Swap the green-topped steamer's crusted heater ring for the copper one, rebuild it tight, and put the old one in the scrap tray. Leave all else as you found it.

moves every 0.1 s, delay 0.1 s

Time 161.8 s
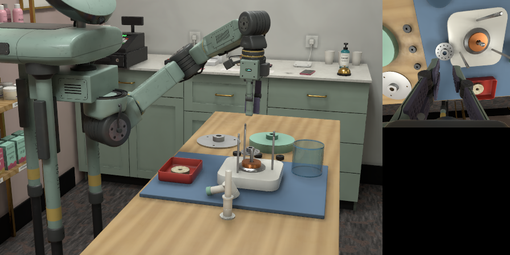C516 R545589614500600500463500407020e497567684

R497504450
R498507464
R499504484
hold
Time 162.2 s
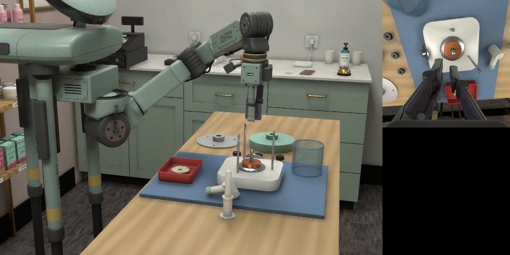C516 R544590597500600501462501407012e504563671

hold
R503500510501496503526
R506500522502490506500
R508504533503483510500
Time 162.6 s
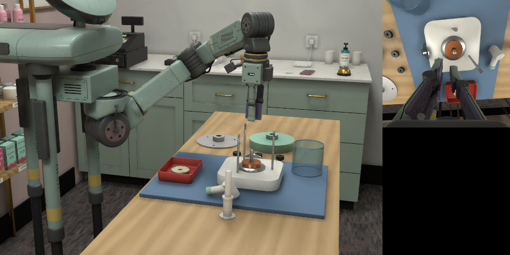C516 R544590600497600501466500406014e504563671

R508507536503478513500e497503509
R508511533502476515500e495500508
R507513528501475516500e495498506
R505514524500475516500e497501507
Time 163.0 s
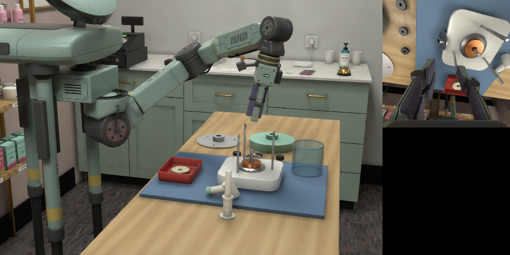C516 R548594614477597500498499400038e502564674

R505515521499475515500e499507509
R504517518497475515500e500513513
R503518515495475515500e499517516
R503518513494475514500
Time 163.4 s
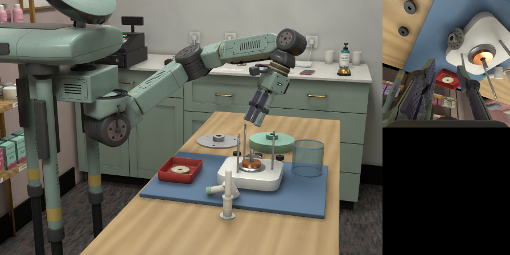C516 R550600622458589484535500406038e502567679

R503519511493475513500
R503520509491475513500
R502520507490476512500
R502521505489475511500e482522531
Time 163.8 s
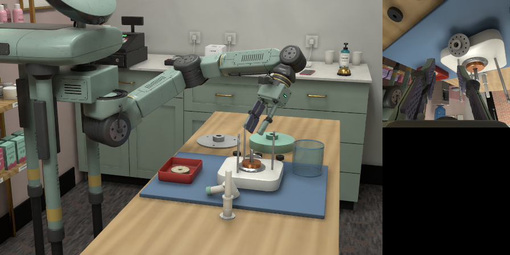C516 R551609627452576457567500425038e500576688

R501522502488475509500e478522532
R501523500487475508500e474525533
R500524497486476507500e471528532
R499523493487479505500
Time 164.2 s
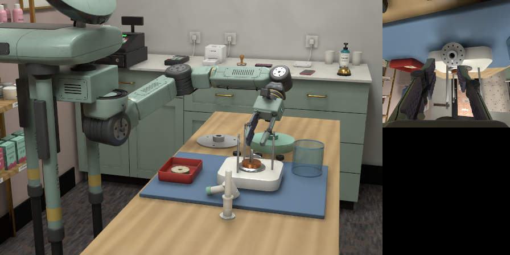C516 R551618627464560429589500455038e491586701

R499519490490483503500
R499511493494490502500
hold
hold
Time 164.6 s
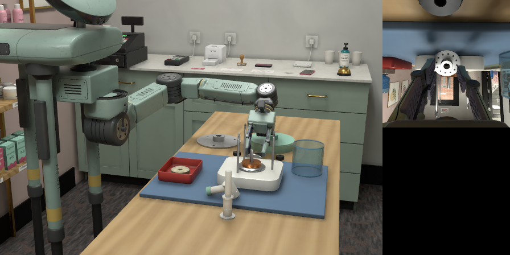C516 R551625625477549416596500474038e481595710

R499504494
R498508489499499500500
R497509488
R498506491
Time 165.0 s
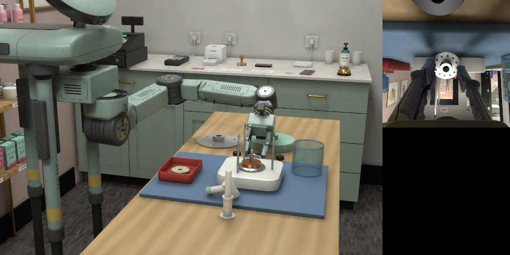C516 R550627622477548415597500474038e481596710

R499503495
hold
hold
R500500500500500500474
hold
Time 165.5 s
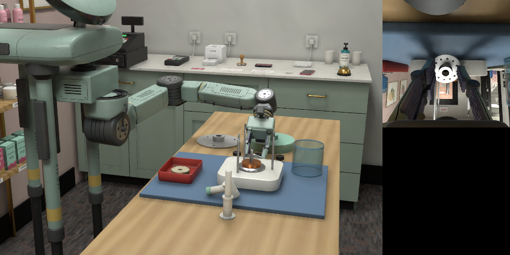C516 R550628620478548415597500474038e482598710

hold
hold
hold
hold
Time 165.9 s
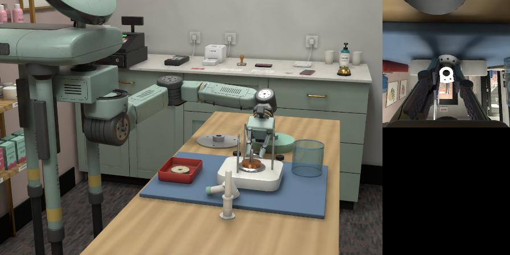C516 R550628620478548415597500474022e482598710

hold
hold
hold
hold
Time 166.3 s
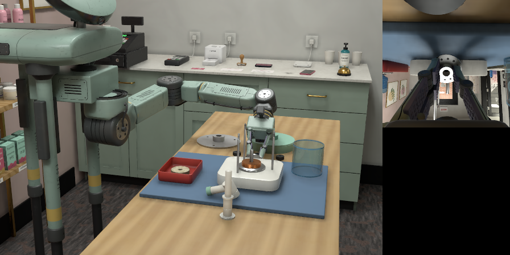C516 R550628620478548415597500474022e482598710

R501489505502503499500
R502478510505508498500e510480490
R502470511510516496500e522470479
R502467509513523495500e528467470
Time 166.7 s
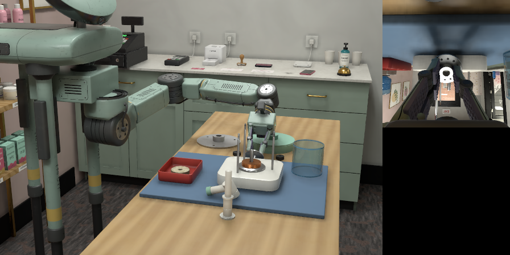C516 R550624622474551418595499470021e483594708

R501470506514525493500e530468465
R501471504514526491500e527471464
R500474502513526490500e523474465
R500476500512526489500e519475466
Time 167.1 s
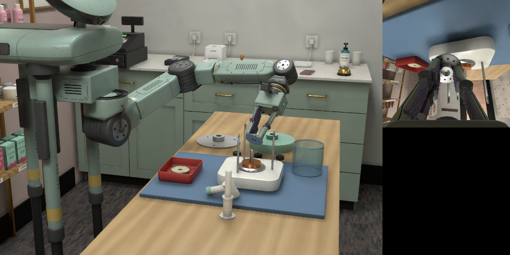C516 R551611625456569442579499439021e495581695

R499479498511526488500e513477470
R499479496509527486500e509478473
R499480494508527485500e503474475
R499482492507526485500e497471478
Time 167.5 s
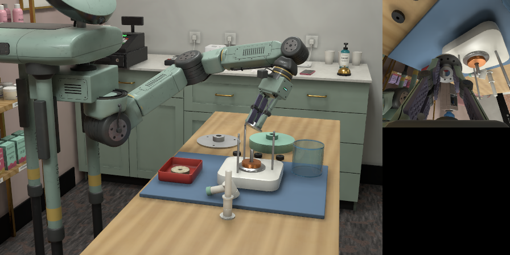C516 R551601625453584472550499414021e501571682

R498484490505526485500e494475483
R498484487504526484500
R497486484502526484500e498493494
R496487480500526484500e501500499
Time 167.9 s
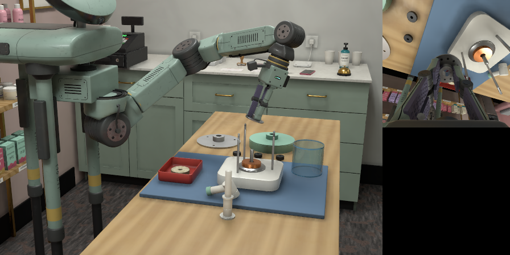C516 R550594620468595495514500401021e500561675

R494490474498525485500e501500499
R493492467497525485500
R491497462497521487500
R490502459497516490500e513510490
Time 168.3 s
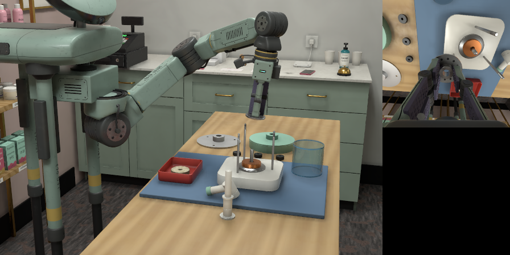C516 R548590609491600502476500403021e500560674

R490505463498509495500e516512487
R492506470
R495503483
hold
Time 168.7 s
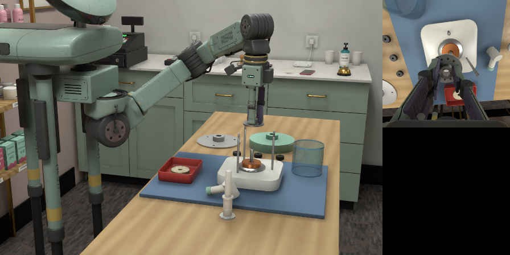C516 R544591594500600501461501408021e505563668

hold
hold
R500510500
R500520500499500500500
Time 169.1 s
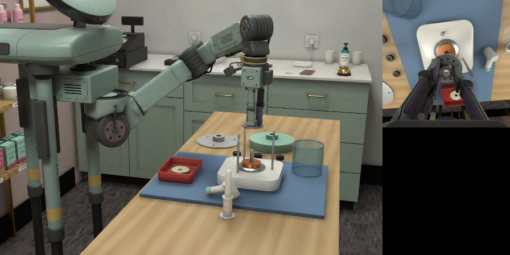C516 R544591593500600500462500408021e505562667

R501528501
R500530501
R499528500
R500522500
